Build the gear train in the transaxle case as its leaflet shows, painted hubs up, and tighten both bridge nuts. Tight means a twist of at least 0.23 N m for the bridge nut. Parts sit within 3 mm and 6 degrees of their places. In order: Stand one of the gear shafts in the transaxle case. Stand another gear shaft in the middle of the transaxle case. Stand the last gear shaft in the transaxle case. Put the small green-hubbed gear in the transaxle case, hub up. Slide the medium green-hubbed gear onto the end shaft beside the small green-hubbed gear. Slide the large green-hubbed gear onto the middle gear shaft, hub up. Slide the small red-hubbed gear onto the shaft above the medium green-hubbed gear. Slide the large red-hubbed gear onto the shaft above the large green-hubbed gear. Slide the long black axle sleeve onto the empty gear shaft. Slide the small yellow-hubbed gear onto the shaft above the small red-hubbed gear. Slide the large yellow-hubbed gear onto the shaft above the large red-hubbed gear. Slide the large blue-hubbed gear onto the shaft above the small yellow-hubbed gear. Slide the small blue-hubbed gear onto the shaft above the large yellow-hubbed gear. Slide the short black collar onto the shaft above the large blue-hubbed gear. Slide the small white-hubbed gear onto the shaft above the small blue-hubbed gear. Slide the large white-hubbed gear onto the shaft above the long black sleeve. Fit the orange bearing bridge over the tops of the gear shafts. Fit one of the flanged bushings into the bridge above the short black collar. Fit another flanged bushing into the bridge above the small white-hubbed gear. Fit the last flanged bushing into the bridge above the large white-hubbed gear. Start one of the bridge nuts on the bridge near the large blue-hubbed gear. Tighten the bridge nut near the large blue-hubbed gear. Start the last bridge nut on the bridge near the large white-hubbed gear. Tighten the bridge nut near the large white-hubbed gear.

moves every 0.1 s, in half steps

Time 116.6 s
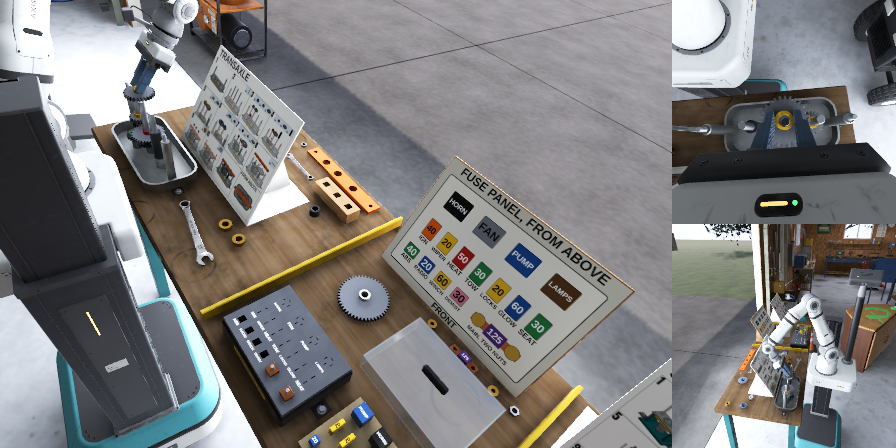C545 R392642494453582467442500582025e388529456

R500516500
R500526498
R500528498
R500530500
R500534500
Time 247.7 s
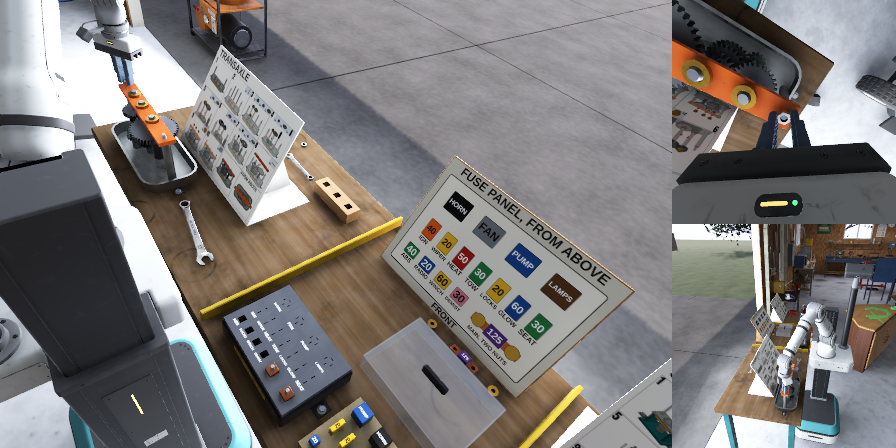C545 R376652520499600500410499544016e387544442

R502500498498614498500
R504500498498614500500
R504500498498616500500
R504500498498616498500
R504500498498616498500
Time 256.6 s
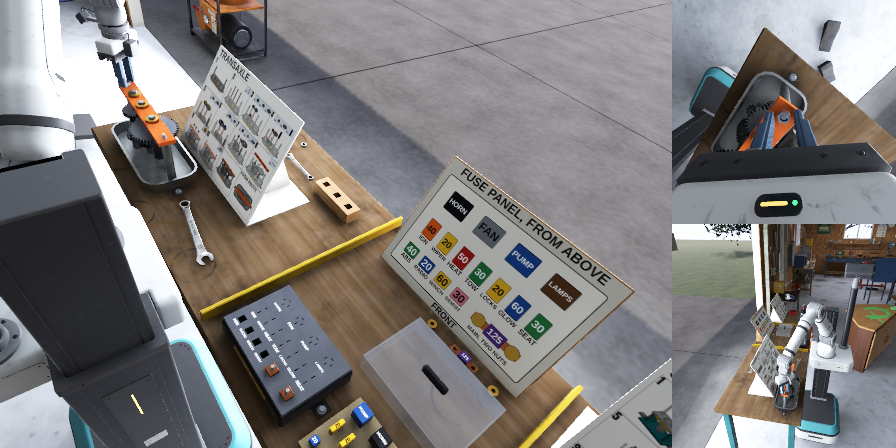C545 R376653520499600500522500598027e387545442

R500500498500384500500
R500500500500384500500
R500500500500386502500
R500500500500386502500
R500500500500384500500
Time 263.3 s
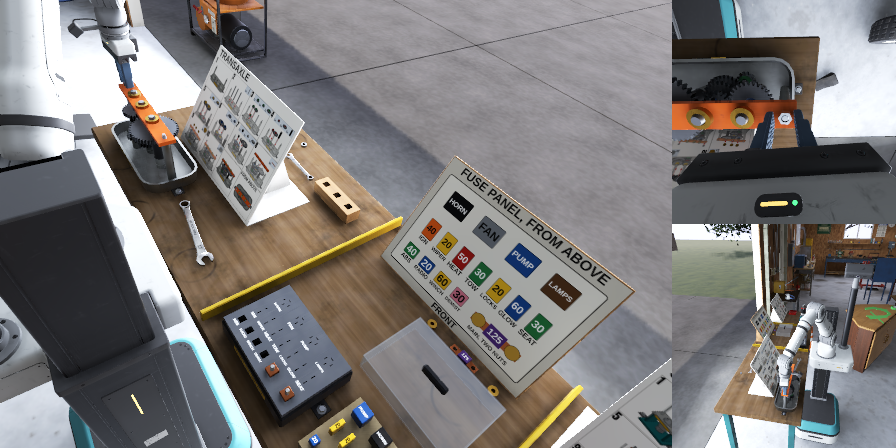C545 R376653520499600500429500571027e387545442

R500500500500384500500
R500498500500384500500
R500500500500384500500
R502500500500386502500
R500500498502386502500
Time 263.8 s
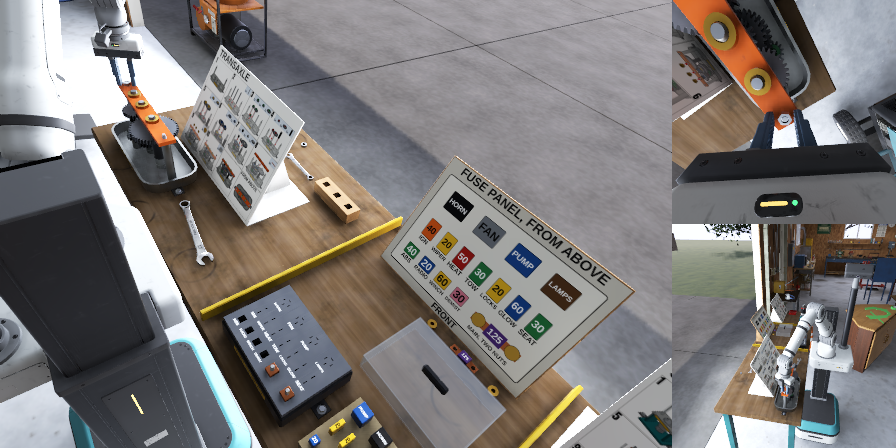C545 R376653519499600499402499478027e387545443

R500498500502386500500
R500498500502384500500
R500500500500384500500
R500500500500384500500
R500500500500384500500
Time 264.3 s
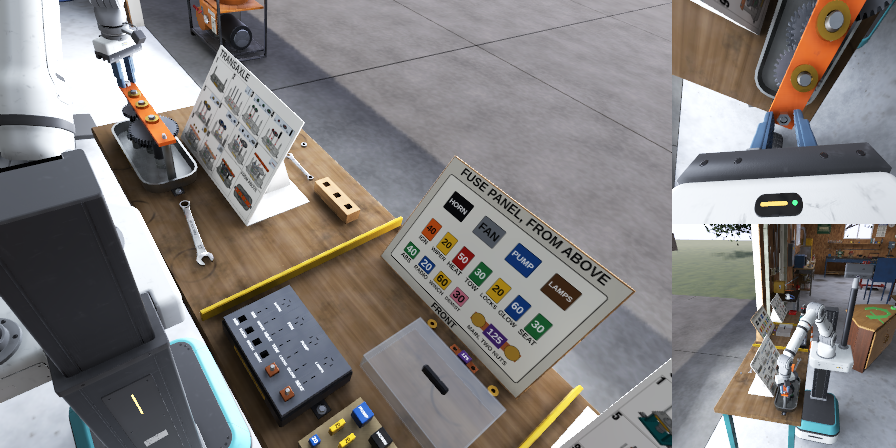C545 R376653520500600499467500406027e387545443

R500500500500386500500
R500500500500386502500
R500500500502384502500
R500498500502384502500
R502498500502392500487
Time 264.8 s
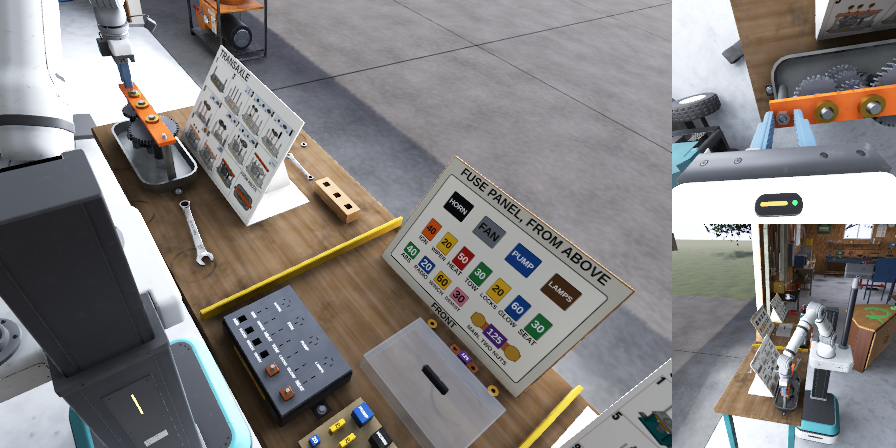C545 R376653519500600500562500421027e387545442

R500500500500430500500
R500500500500478500500
R502500498498540500500
R502500496500588500500
R502500496500612498500
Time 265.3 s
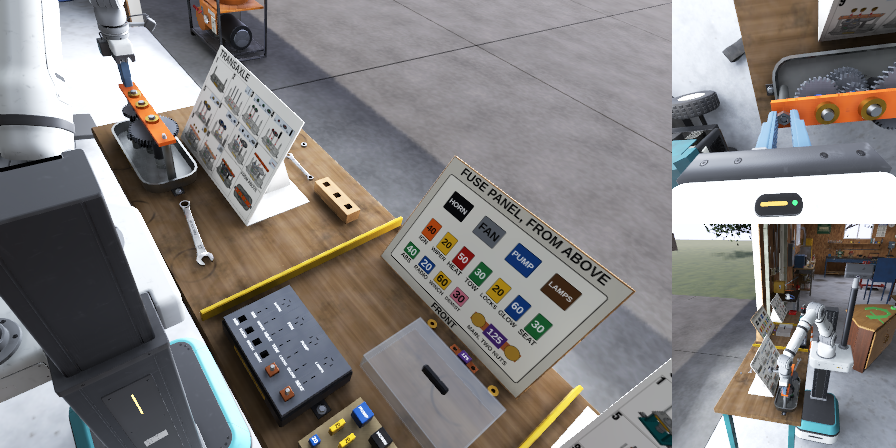C545 R376653520500600500548500412017e387545442

R502500496498616498496
R502500498498618500500
R502500498498618500500
R502500498498618500500
R502500498498616500500
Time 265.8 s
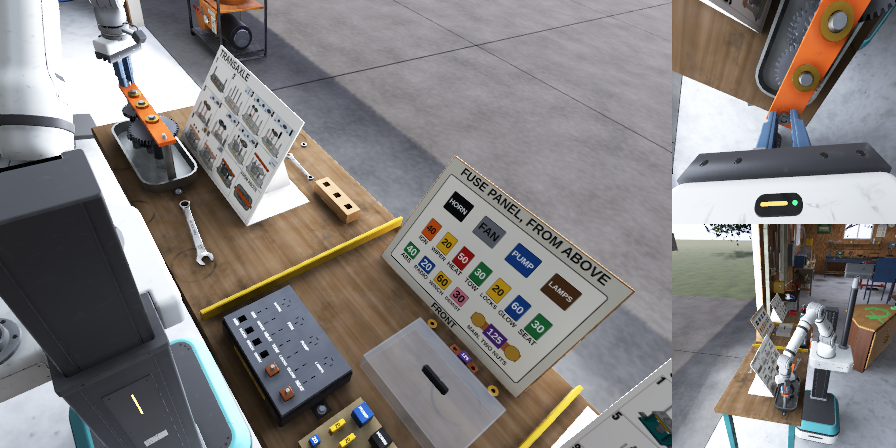C545 R376653520500600500451500413017e387545442

R502500498498616498500
R502500498498616498500
R502500498498616500500
R502500500498616500500
R502500500498616500500
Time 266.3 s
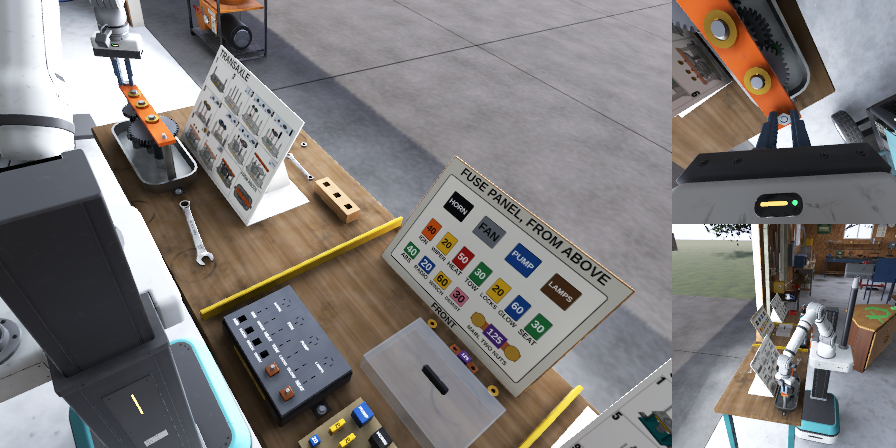C545 R376653520499600499400499495017e387545443

R502500500498616498500
R502500500500616498500
R502500500500614498500
R504500500500614498500
R504500500498616498500
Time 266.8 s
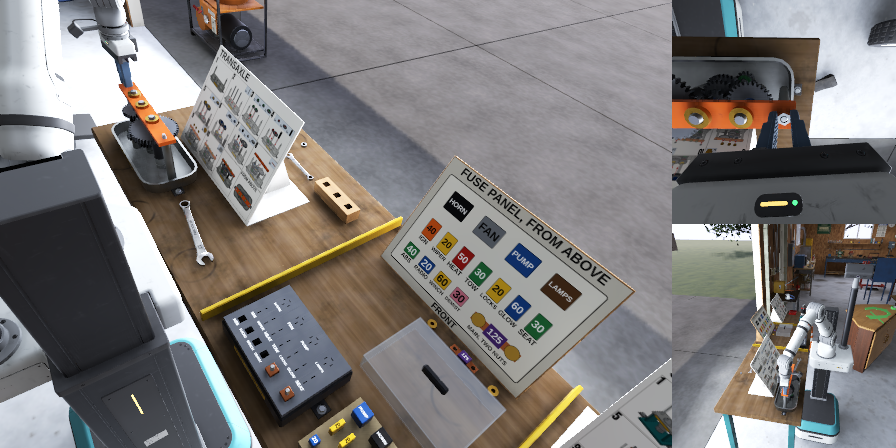C545 R376653520499600500442500582017e387545443

R504500500498616498500
R504500500500616498500
R504500498500616498500
R504500498500616498500
R504500498498614498500
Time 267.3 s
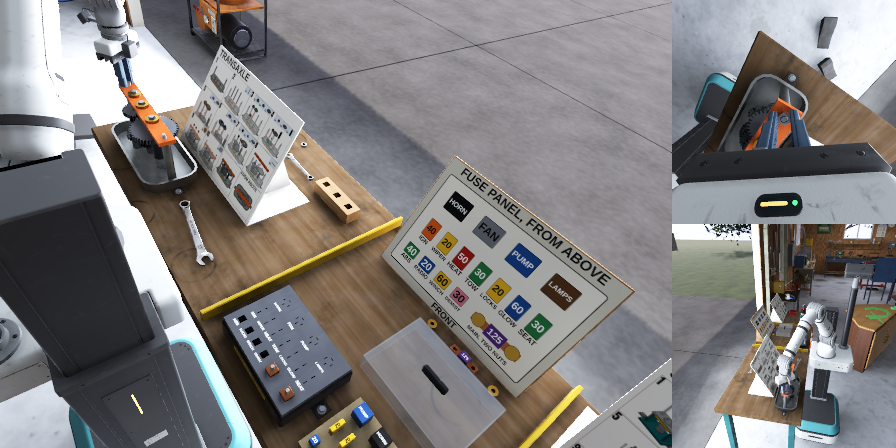C545 R376654520499600500539500592016e387545442

R504500498498614498500
R504500498498616498500
R504500498500608500510
R504500498500570500500
hold
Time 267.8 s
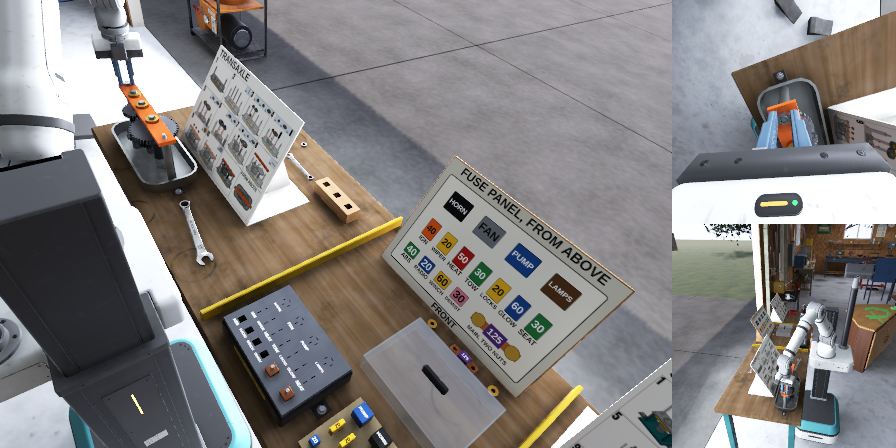C545 R376654520499600501593501536022e387545442

R504500496498506498500
hold
R498500500
hold
hold
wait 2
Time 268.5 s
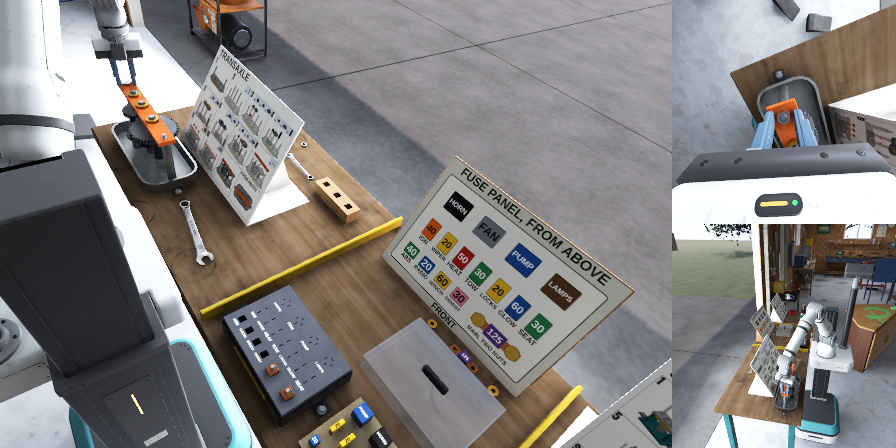C545 R376654519500600500594500535027e387545443

R500500500500454500500
R500500500500410502500
R500500500500386502500
R502498500502386502500
R502498500502384500500
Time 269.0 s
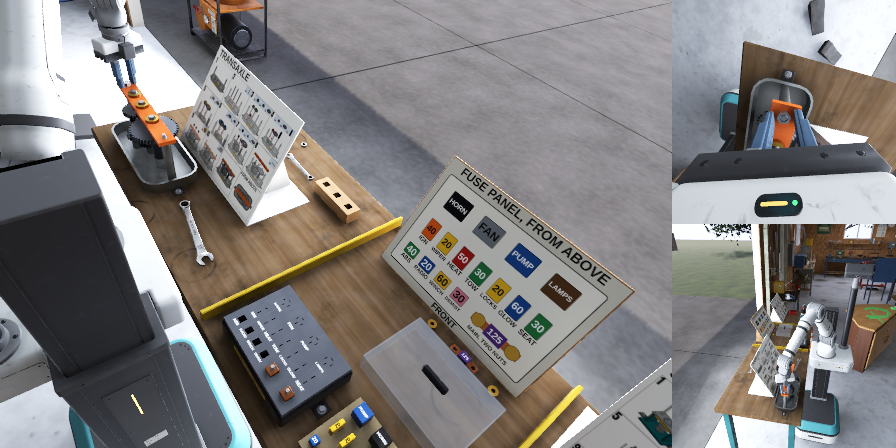C545 R376654520499600500550501587027e387545443

R500498500502384500500
R500500500500384500500
R500500500500386500500
R500500498500386502500
R500500498500384502500
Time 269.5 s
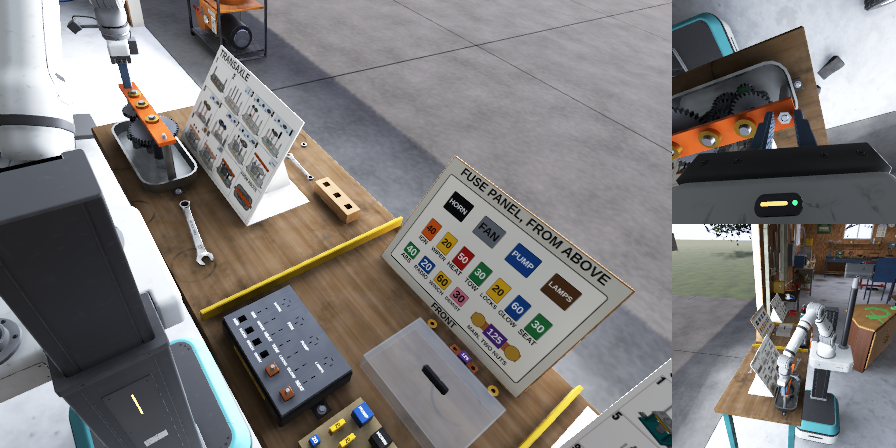C545 R376654520499600500453500588027e387545443

R500500500500384500500
R500500500500384500500
R500500500500386500500
R500500500500386502500
R500498500502386502500
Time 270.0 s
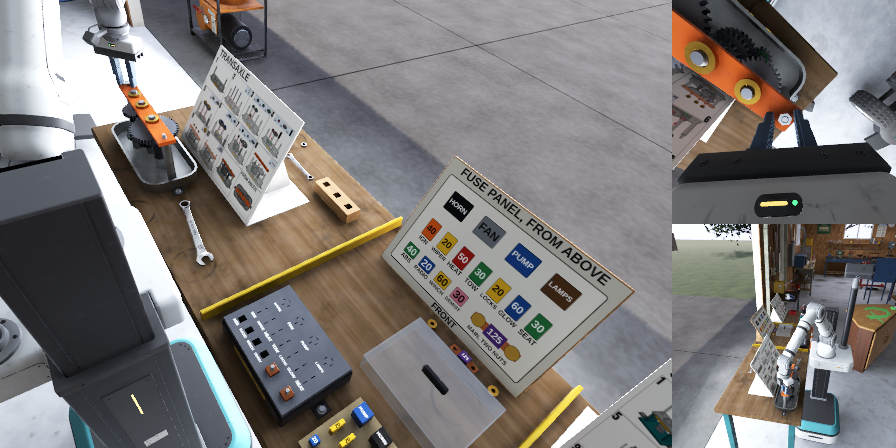C545 R376654519500600499400500508027e387545443

R500498500502384500500
R502498500502384500500
R500500500500384500500
R500500500500386500500
R500500500500386500500
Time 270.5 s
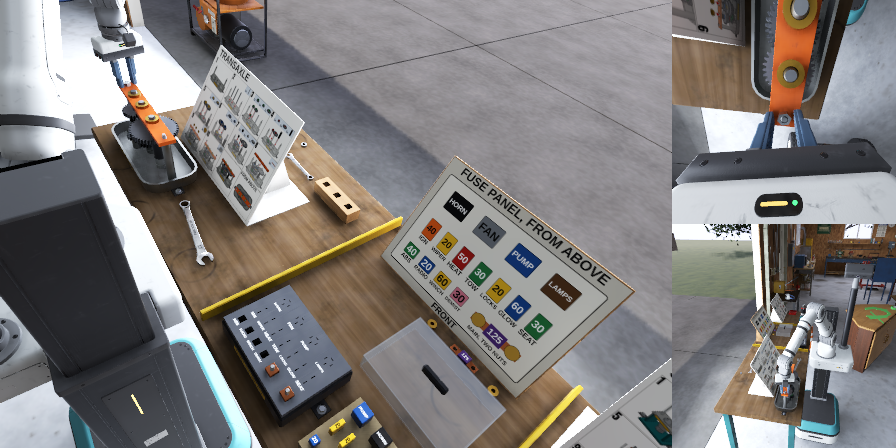C545 R376654520500600499440500420027e387545443

R500500498500384500500
R500500500500384502500
R500500500500384502500
R502500500502386502500
R502500500502386500500
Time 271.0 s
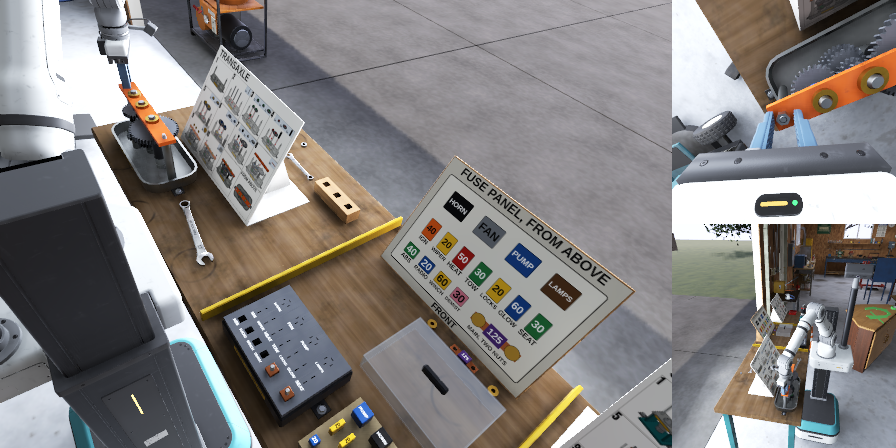C545 R376654520500600499536500407027e387545443

R500498500502392500500
R498498500500428500500
hold
hold
R500500500500500500474
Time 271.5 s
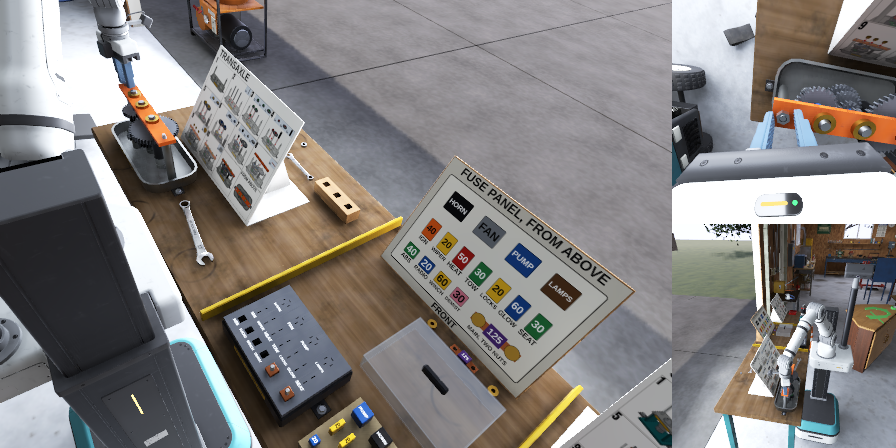C545 R376654520500600500577500437027e387545443

hold
hold
hold
R502500498
hold
R502500498500508500500
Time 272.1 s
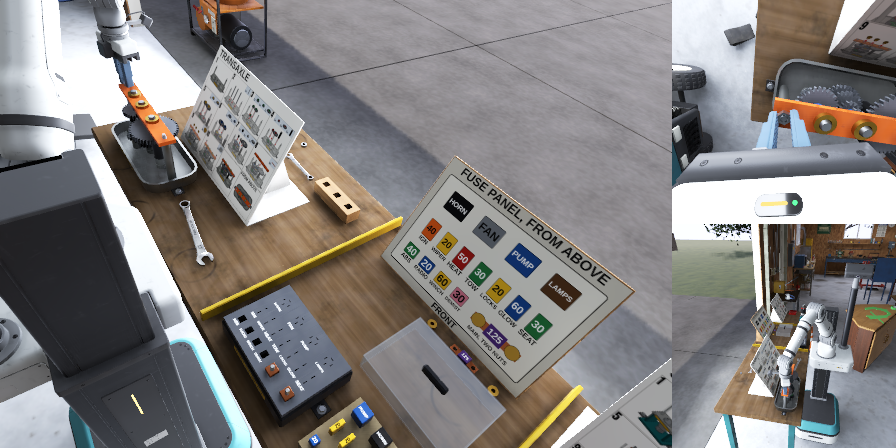C545 R376654520500600500577500437016e387545443

R502500498500546500500
R502500498500586500500
R502500498500610500500
R502500498498616500500
R502500498498618498500
